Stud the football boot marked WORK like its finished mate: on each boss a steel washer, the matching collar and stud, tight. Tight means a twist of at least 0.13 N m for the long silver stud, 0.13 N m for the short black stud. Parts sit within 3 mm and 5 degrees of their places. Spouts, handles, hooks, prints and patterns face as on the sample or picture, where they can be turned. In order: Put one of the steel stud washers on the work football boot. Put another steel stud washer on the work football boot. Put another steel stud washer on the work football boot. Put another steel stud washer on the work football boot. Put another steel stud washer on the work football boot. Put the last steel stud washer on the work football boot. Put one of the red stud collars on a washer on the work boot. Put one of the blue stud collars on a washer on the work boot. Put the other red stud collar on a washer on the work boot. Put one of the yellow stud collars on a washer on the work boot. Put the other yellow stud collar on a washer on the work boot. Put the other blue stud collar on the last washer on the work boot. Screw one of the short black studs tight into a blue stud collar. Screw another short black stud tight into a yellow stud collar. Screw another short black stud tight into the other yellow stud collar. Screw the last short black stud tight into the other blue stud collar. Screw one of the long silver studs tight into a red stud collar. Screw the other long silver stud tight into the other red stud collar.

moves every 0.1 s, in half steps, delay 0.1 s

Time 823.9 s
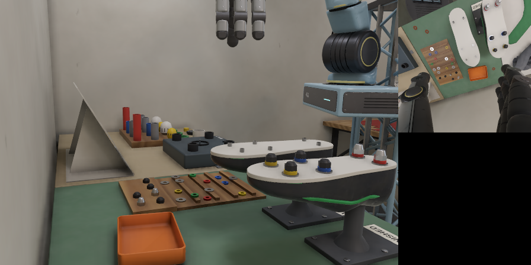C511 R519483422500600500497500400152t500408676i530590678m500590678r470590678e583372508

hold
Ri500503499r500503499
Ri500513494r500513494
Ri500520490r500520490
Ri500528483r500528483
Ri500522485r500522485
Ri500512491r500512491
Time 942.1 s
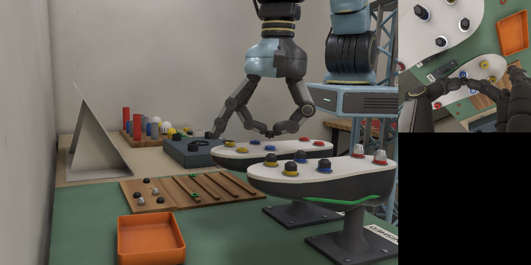C511 R535532412497600501402497520009t500482658i530601674m500514660r470600673e584382481

R503514499
R500510500
R500506500500508500500
R500504500500520500500
R500504500500540500500
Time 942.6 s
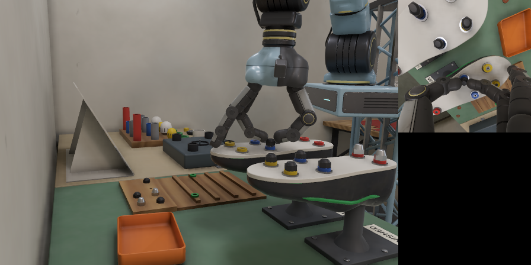C511 R536535411497600501403497524009t500482658i530601674m500515660r470600673e584384478

R500504500500560500500
R502504501500572500500
R502504501500574500500
R502504501500566500500
R503504499502552501500t500502499m500495498
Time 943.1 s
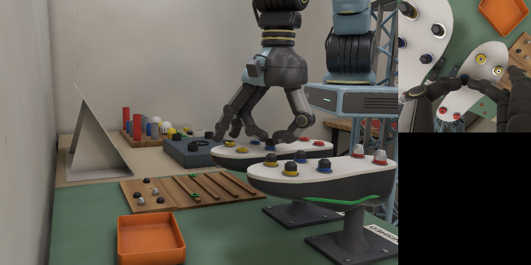C511 R535535411498600502426497567009t500482658i530601674m500515660r470600673e588384475

R503504499502530501500t500501500m500498500
R501502498t500499500m500501500
R490500494
R481498489t500498500m500501500
R477498487t500499500
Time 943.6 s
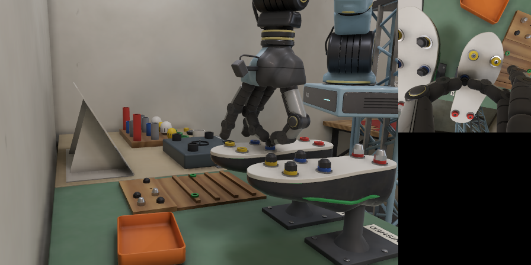C511 R534535411498600503445496583011t500482658i530601674m500516661r470600673e589386472

R484498488i500511493r500512493
R512498495i500516490r500518489
R540500507i500516489r500519488
R546498524i500513490r500512491
R536500537i500505495m500497498r500507494
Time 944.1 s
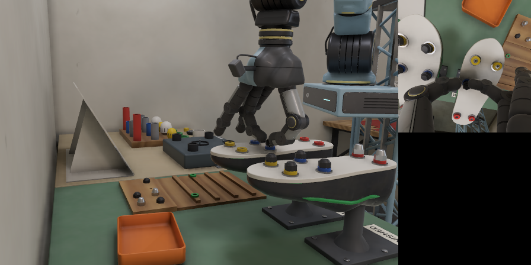C511 R535534409498600503445496583015t500481658i530616664m500520662r470616664e590386472

R499502525i500503497m500495497
R466500503i500503497m500497498
R456500479i500507494m500499500r500502499
R465502468
R501502478t500503499m500501501
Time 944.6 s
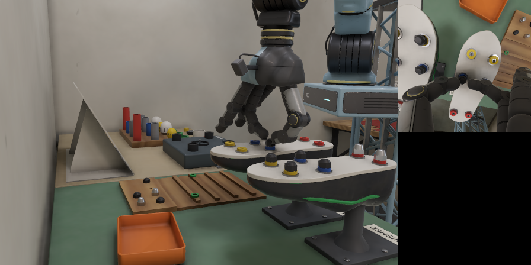C511 R533534411498600503444496583013t500479658i530618663m500516660r470624657e589386472

R534500497
R543498522t500501500i500505496
R535500536
R499500525i500503497m500495498
R466500503m500498499
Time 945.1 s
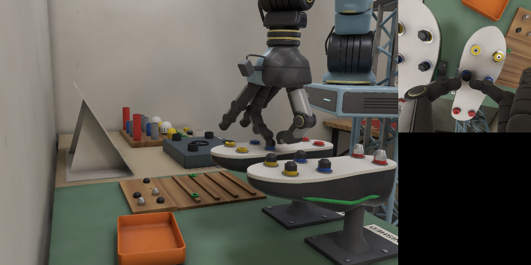C511 R539535414498600503445496583013t500481658i530624658m500518661r470624657e592383474

R457500478
R465502468
R501500478
R533498498
R543498522
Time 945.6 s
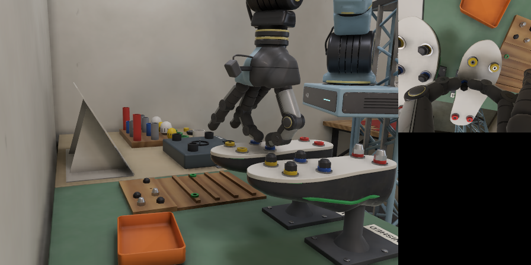C511 R534535409498600503445496583013t500481658i530625657m500518660r470624657e590386472

R533502535
R499500522m500496498
R466500503
R459500479
R467502469
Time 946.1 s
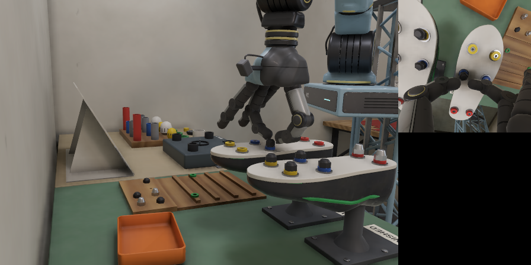C511 R535534413498600503444496583015t500478659i530625657m500516660r470624657e590385473

R501500478t500503498
R533500498t500501499
R543498522
R539500536m500497499
R522500526m500496498
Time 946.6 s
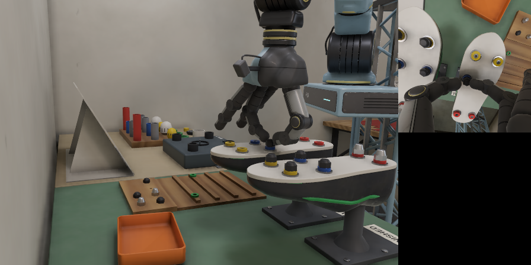C511 R538535412498600503445496583014t500481658i530625657m500519661r470624657e592384474

Rm500498499
Rm500499500
hold
R496500500
R477500500
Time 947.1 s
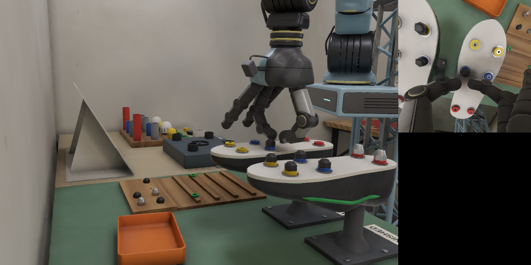C511 R540535414498600503445496583011t500481658i530625657m500516660r470624657e593383474

R457500494
R456500479
R465502468
R500500479t500504498
R534498497t500503499
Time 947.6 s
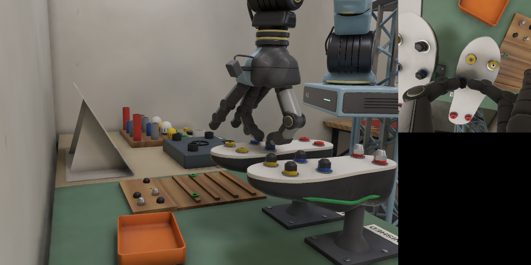C511 R532535409498600503445496583013t500480658i530625657m500516660r470624657e589386471

R543498522t500501500
R533500535
R498500524
R466498503
R457500478
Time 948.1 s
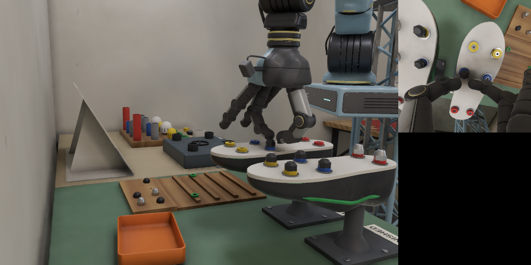C511 R538535414498600503444497583014t500479658i530625657m500517660r470624657e591384474

R465504468
R500502479t500504498
R532498497
R543498522t500501500
R533500535
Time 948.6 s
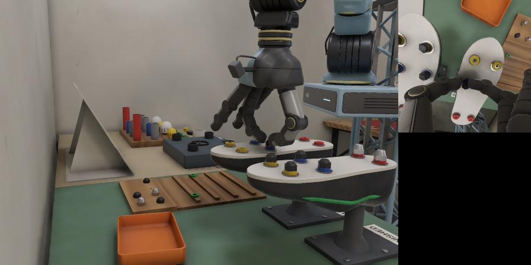C511 R536535410498600503445496583014t500482658i530625657m500519661r470624657e591385472

R498500524
R466498503
R456500477
R463504467
R500502479t500504498
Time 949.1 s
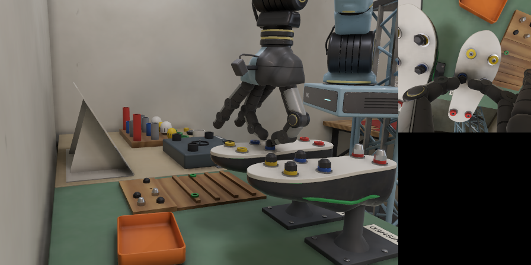C511 R534535412498600503444496583015t500478660i530625657m500516660r470624657e590385473

R533498498
R543498522t500500499
R531500534
R498500524
R466498503
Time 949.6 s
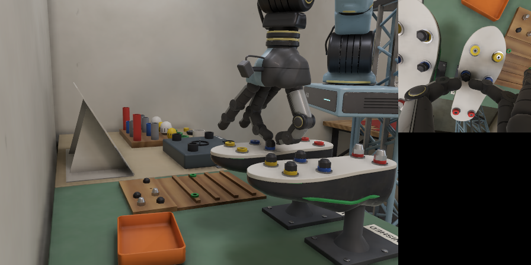C511 R538535413498600503445496583012t500481658i530625657m500517660r470624657e592384473

R457500478
R463502467t500504499e475520483
R500500479
R533498498
R545500522
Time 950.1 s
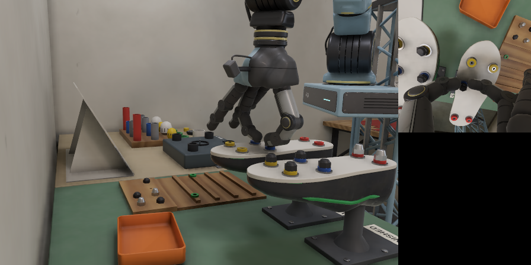C511 R532535409498600504445496583012t500481658i530625657m500516660r470624657e588386472

R532500532
R498500524
R467498502t500499500
R456500477
R463504467500502500500t500503499
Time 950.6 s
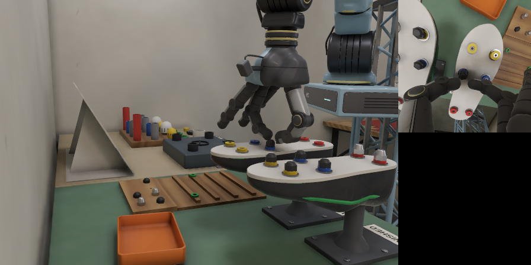C511 R535534413498600503444496583015t500478659i530625657m500516660r470624657e589385473

R500502479t500504498
R534498497
R543498522t500501500
R533500535
R498500524
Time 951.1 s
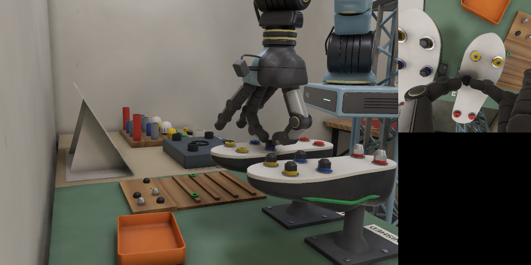C511 R538535412498600503445496583013t500482658i530625657m500518661r470624657e591384474

R466500503
R456502479
R464504470
R499500478t500504498
R534498497
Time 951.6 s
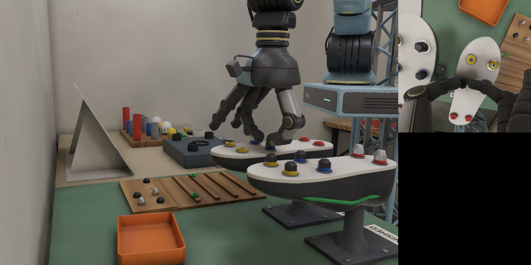C511 R532535410498600503445496583013t500480659i530625657m500516660r470624657e588386472

R543498522t500501499
R535500536
R519500527t500499500
Rt500499500
hold
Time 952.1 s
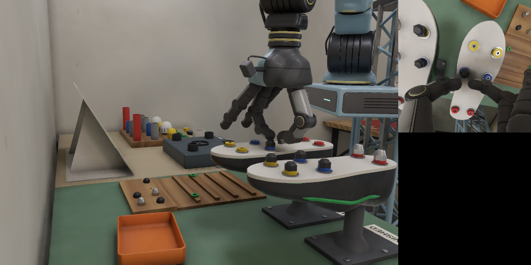C511 R539535414498600503445497583011t500482658i530625657m500517660r470624657e592383475

hold
R478500499
R458502492
R456502477
R465502468t500503499
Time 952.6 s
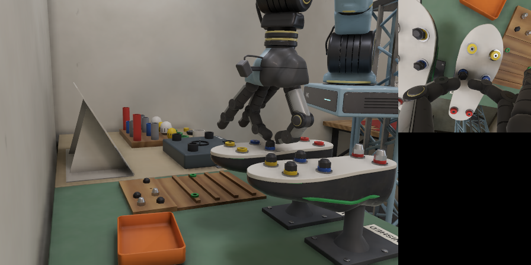C511 R536535413498600503445497583014t500479658i530625657m500516660r470624657e590384474

R500500479t500504499
R534498497
R543498522t500501500
R533500535
R498500524
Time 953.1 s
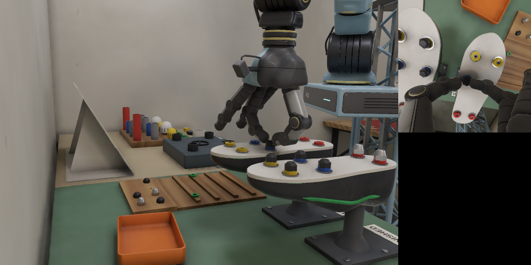C511 R538535412498600503445496583013t500482658i530625657m500518661r470624657e591384474

R466500503
R456500479
R465504468
R500502479t500504498
R534498497
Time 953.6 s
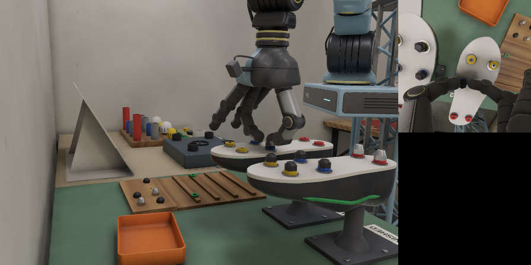C511 R532535409498600503445496583013t500480658i530625657m500516660r470624657e588387471

R543498522t500501500
R531500534
R498500524m500496498
R466498503m500499500
R456500479
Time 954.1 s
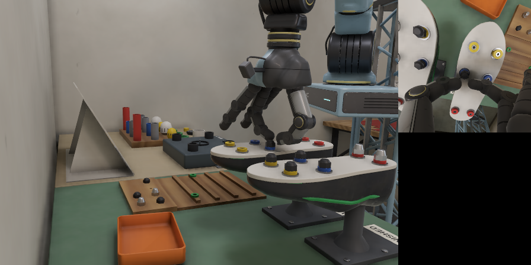C511 R538535414498600503445497583012t500481658i530625657m500517660r470624657e591384474

R462502466t500503498
R499502478
R533498498
R543498522
R540500539
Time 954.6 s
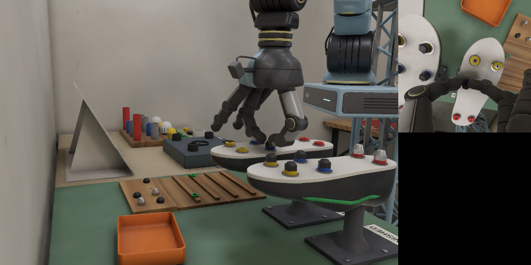C511 R535535410498600503445496583016t500481658i530625657m500520662r470624657e591385473

R522500529m500496498
R505500512
Rm500500499
hold
R500500500500502500500t500499500m500501500
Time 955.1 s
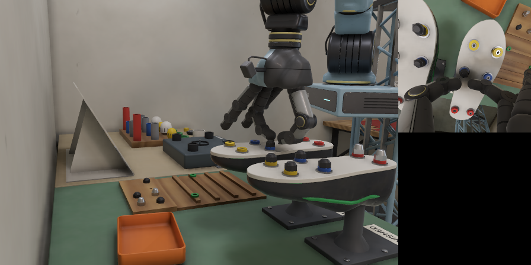C511 R539535414498600503445497583011t500481658i530625657m500516660r470624657e592383475

R491500492502514501500
R482500487503526502500
R482500487503532502500
R484500491503532502500m500499500
R491500495503522502500m500495500
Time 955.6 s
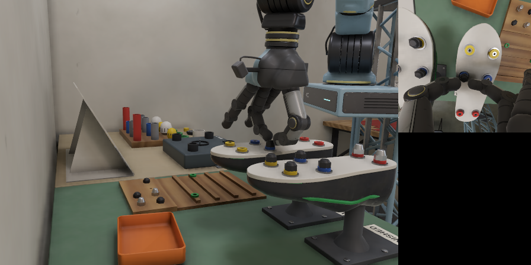C511 R537535412498600505459495591013t500481658i530625657m500517660r470624657e593385471

R495500497502508501500
Rm500495500
Rt500502500i500499501m500498499
Rt500506498i500495505m500492495r500496503
Rt500511495i500493506m500485490r500493506
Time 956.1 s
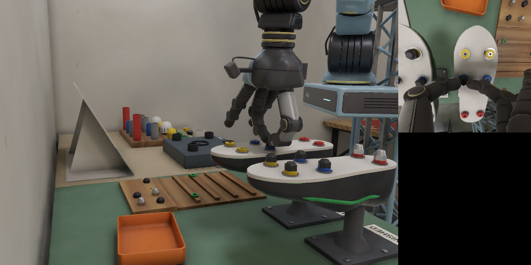C511 R535535412498600507467493594010t500481658i530624657m500514661r470624657e593386469

R500500500t500513492i500493506m500479486r500493506
R500500500500502500500i500492506r500492506
R500500500500506500500t500514493i500492506m500478486r500492506
R500500500500506500500i500492506r500492506
R500500500500506500500t500514492i500492505r500492505
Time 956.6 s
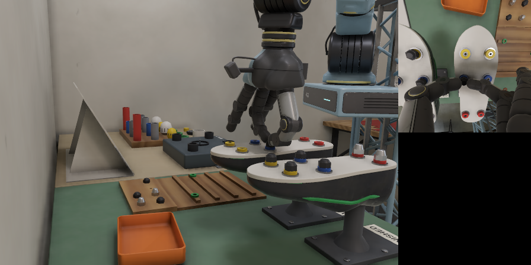C511 R535535412498600506470493595009t500482658i530613666m500514661r470613667e593386469

R500500500500508500500i500492505m500477485r500492505
R499500502500508500500
R500500500500508500500i500493504r500494503
R500500500500508500500
R500500500500508500500r500495502
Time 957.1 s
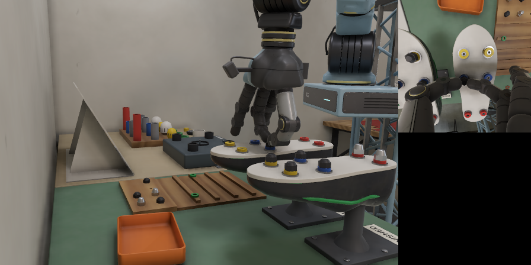C511 R535535412498600507475493597009t500482658i530602673m500515661r470602673e594386469

R500500500500508500500i500497501r500495502
R500500500500506500500r500495502
R500500500500506500500i500498501r500496502
R500500500500510500500i500497501
R500500500500512500500
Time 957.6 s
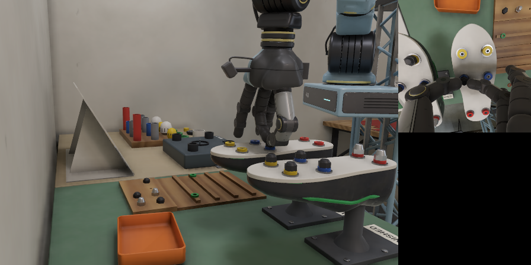C511 R535535412499600506481493598009t500482658i530598675m500515661r470595676e594387468

R500500500500512500500
R500500500502512501500
R500500500502512501500
R500500500500514500500
R500500500500522500500
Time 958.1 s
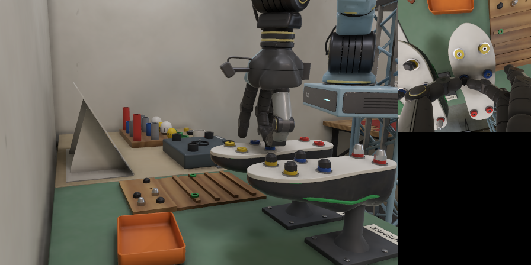C511 R535535412499600507491493599009t500482658i530595676m500515661r470595676e595387467

R500500500500528500500
R500500500500524500500
R500500500500518500500
R500500500500514500500
R500500500500496500500
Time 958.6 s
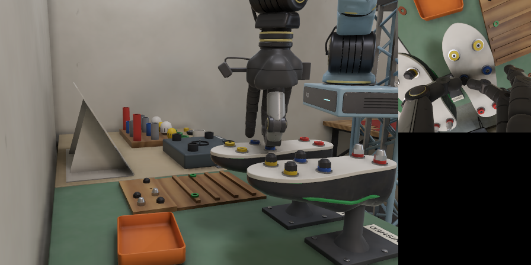C511 R535535412501600507509493599009t500482658i530595676m500515661r470595676e596388466

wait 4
Rt500508496m500486493
Rt500501500m500498500
Rt500499500m500501500
hold
Rt500498500m500502500
Rt500498500m500502500
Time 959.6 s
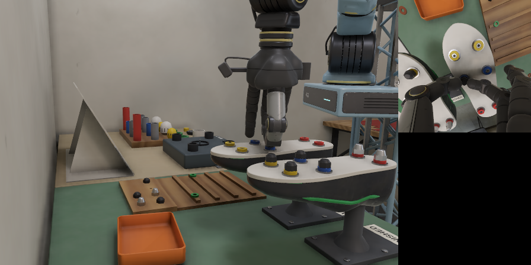C511 R535535412501600507507493600011t500481658i530595676m500516661r470595676e596388466

Ri500508496m500503500r500509496
Ri500519490m500501499r500517491
R499492502i500520488r500517490
R499480502i500516489r500516490
R487470506t500501500i500510491r500514490
R462468517i500512490r500511491
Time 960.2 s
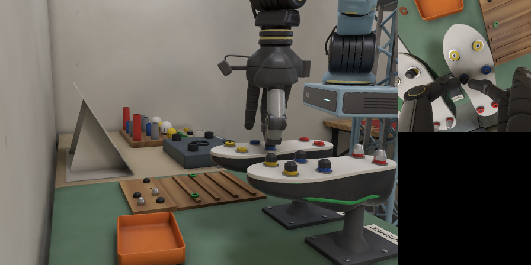C511 R535533412501600507506493600014t500480658i530614666m500517660r470615665e596386468

R435478529t500498500m500502500r500507494
R415494539i500507494
R409512542500490500500r500502498
R408524544498472499500
R409532542497458501500
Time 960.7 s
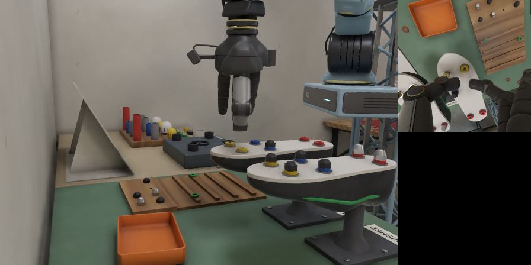C511 R516531421501600507501493600017t500479658i530624657m500519660r470624657e585388471

R409536542497450501500
R414544541497448501500
R417552540496446500500
R422560538496444500500
R427566534496444500500
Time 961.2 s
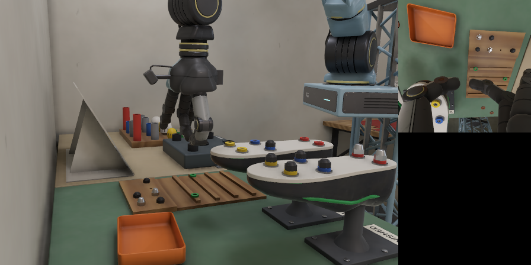C511 R493542431499600504456496590017t500478658i530624657m500519661r470624657e564397475

R437574528497444498500
R449578524497444498500
R465576517497446501500
R481566510497448501500
R493550505497448498500
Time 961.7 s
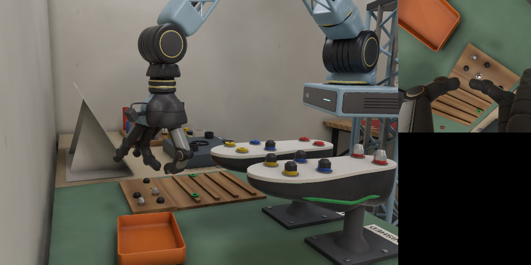C511 R479562438499600501418498557017t500478658i530624657m500519661r470624657e546409480

R496534502497450498500
R499520502498462499500
R501506498500480500500
hold
hold
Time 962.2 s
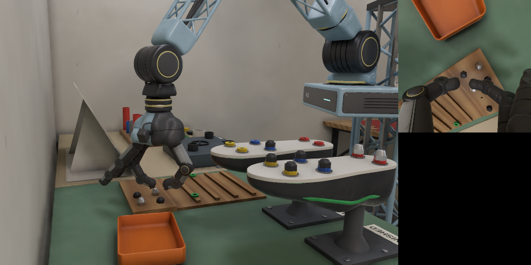C511 R479568438500600500404500527017t500478658i530624657m500519661r470624657e541412483

hold
R500514500
R500528500500502500500
R503532499
R503526499
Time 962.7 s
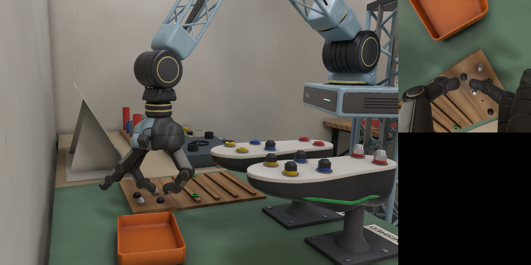C511 R479573438500600501404500528017t500478658i530624657m500519661r470624657e539415482

R500518500
R500514500
hold
hold
Rt500503500m500498500
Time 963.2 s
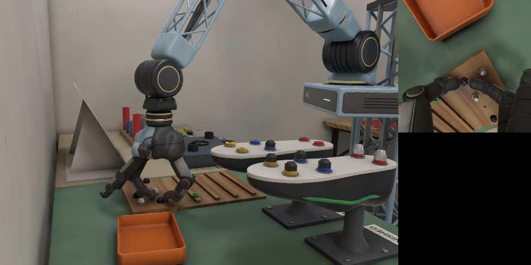C511 R479576438500600500404500528017t500478658i530624657m500519661r470624657e538417481

R499500502t500506500m500494500
hold
Rt500505500m500494500
Rt500500499m500498499
Rt500501498i500498501m500495497r500497503
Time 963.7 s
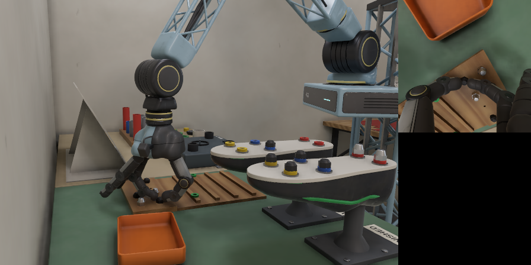C511 R479575438500600500404500528010t500482659i530624657m500515661r470624657e538417481

R500498500t500502497i500494505m500494496r500493506
R500486500t500504498i500493506r500493506
R501470498t500504498i500492506r500492506
R506448497i500492506r500492506
R515430490i500492506r500492506
